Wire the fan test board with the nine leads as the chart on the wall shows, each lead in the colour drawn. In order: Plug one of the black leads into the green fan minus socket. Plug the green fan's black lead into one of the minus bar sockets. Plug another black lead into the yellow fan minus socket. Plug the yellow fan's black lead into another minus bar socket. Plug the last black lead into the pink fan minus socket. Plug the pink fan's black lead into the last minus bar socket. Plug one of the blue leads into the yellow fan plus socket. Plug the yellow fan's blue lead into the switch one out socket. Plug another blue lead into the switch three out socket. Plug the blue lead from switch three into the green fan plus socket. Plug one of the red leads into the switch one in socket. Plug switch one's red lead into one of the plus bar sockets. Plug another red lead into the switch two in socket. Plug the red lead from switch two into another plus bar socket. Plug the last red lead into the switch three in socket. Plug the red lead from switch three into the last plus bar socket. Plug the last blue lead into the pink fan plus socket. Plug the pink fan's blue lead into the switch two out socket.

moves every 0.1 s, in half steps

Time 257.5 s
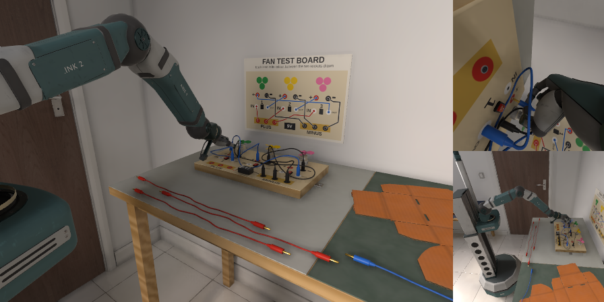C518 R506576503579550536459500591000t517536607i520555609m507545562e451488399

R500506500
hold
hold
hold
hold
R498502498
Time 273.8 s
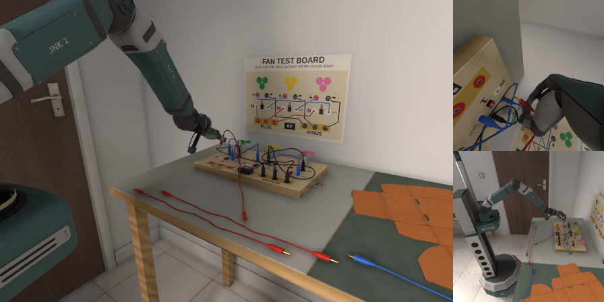C518 R498567494578550537457500590000t519536606i519556608m506546562e446473393

Rt500506497i502493496m500499501
hold
hold
hold
hold
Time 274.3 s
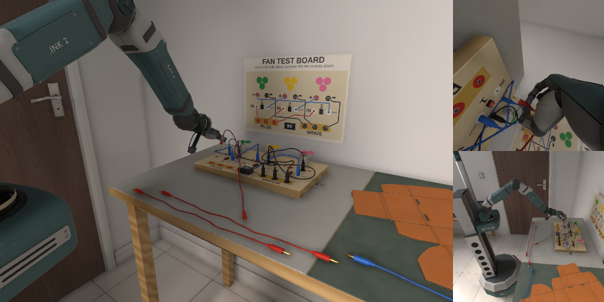C518 R498567494578550537457500590000t518536606i520556608m507545563e446473393

R510504506
R515508513500502500500
R515512513
R510514510
R506516504
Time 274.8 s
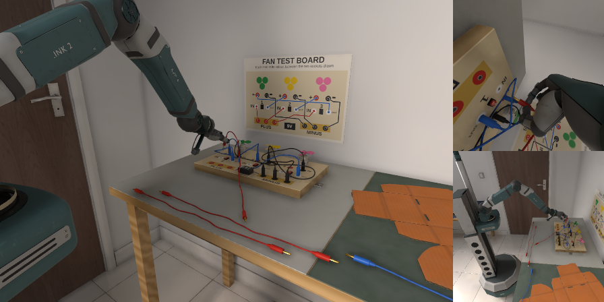C518 R500569496579550536458500591000t518536606i520556608m507545563e448476395

R502516502
R500518500
R498518500
R500516500
R500516500
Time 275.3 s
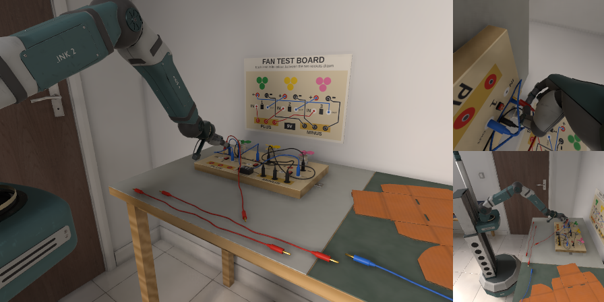C518 R501573496579550536458500591000t518536606i520556608m507545563e449480396

R498514498
R496512494
R494506492
R492502490
R492500490
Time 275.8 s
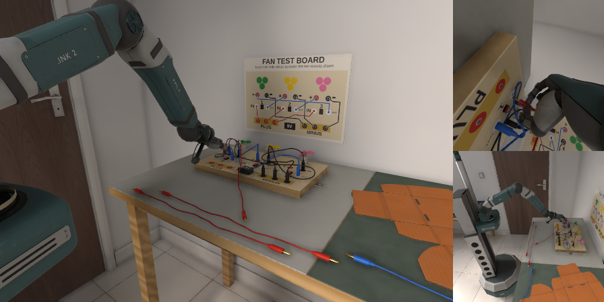C518 R500576495579550536458500591000t518536606i520556608m507545563e449480397

R492500492
R494500496
hold
R500500498
hold
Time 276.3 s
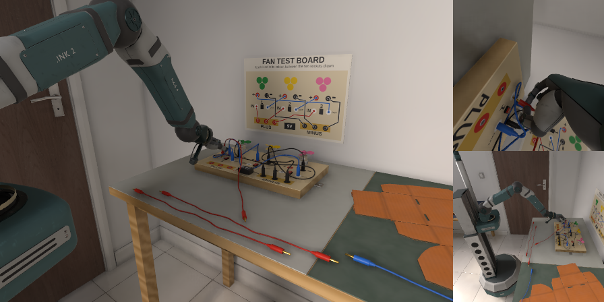C518 R498576494578550537458500591000t518536606i520556608m507545563e448479396

hold
hold
hold
R500498500
R498498502
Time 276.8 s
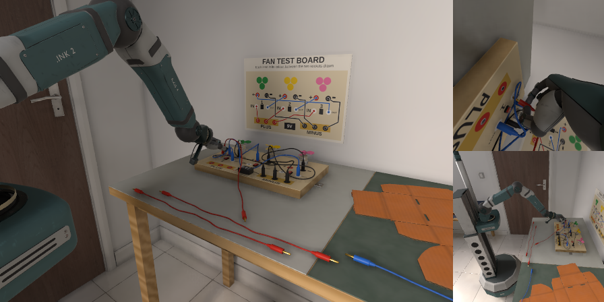C518 R499576493578550537458500591000t518536606i520556608m507545563e448479396

R494498502500500500500
R496502500
R498504500
R500506500
R500506500
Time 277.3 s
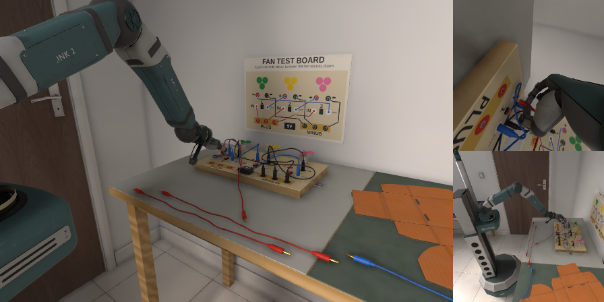C518 R498576494578550537457500590000t518536606i520556608m507545563e448479397

R500504500
R500502500
hold
R500502500500500500500
Rt500507496i500492495
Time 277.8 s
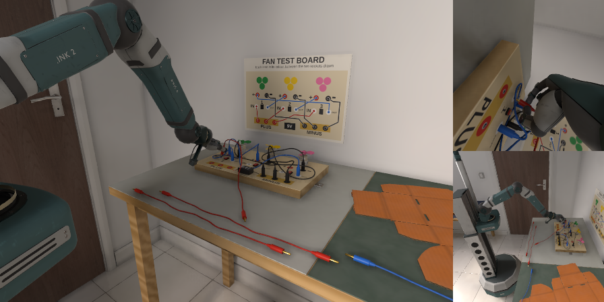C518 R498577494578550537457500590000t518536606i520556608m507545563e448480397

Rt500506497i500493496
Rt501508496i501491495
Rt501507497i501493496
R498502500
R496504498
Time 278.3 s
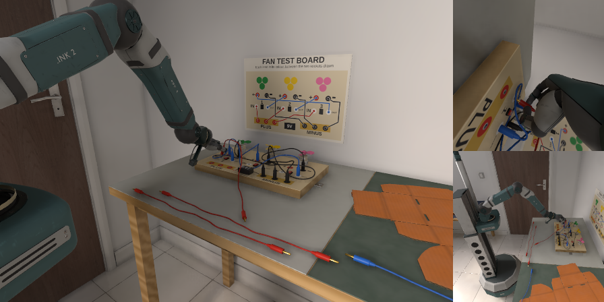C518 R498577494578550537457500590000t517536606i519556608m507545563e448480397

R494504498
R494504498t502508496i502491495
R494504496500500500500t502510495i502490494
R494504496t502511494i502488493
R494506498500500500500t503513493i503487492
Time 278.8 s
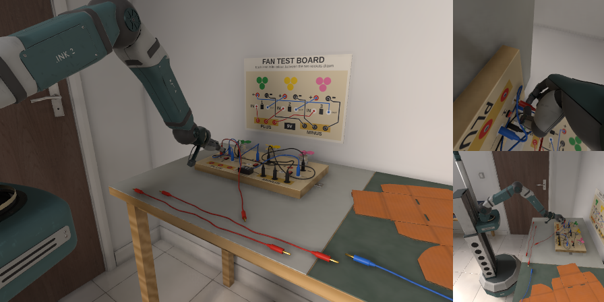C518 R496577493578550538457499590000t517536606i520556609m507545563e448479397

R494506498t503514492i503486491
R494506496500500500500i501485490
hold
R496506498500502504500
R498508500498504510500
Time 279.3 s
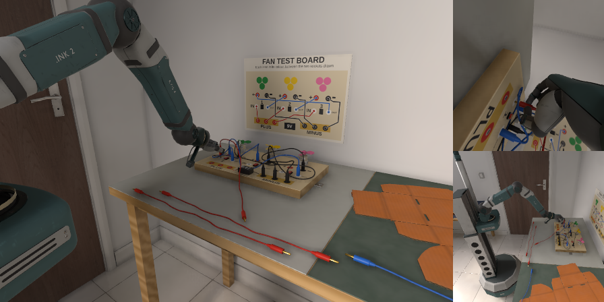C518 R495577493577551537457498590000t516536606i519556609m507545563e447479397

R500510500495504512500
R500512500495504512500
R500510500498504508500
R500506500
hold
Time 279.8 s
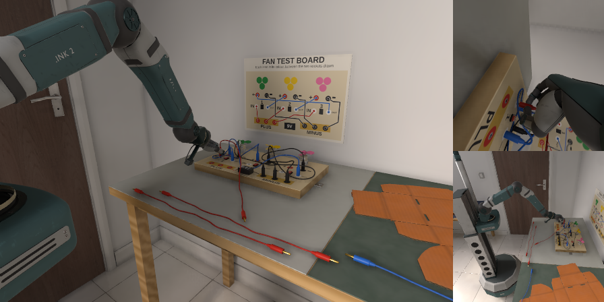C518 R495579493575557534460497592000t516536606i519556609m507545563e447479397

hold
hold
R502506500
hold
hold
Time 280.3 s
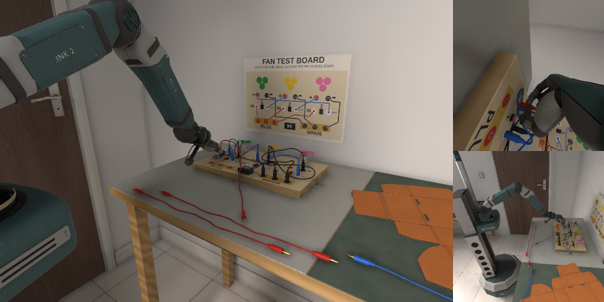C518 R495579493575557534460497592000t516536606i519556609m507545563e447479397

hold
hold
hold
hold
hold
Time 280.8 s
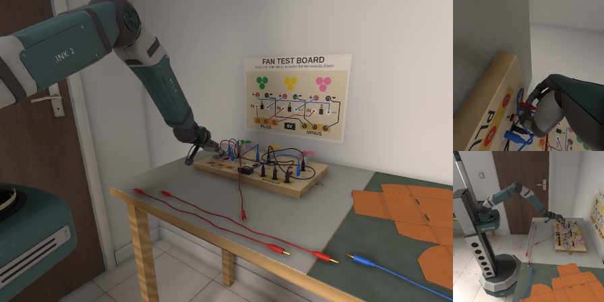C518 R495579493575557534460497592000t516536606i519556609m507545563e447479397

hold
hold
hold
hold
hold
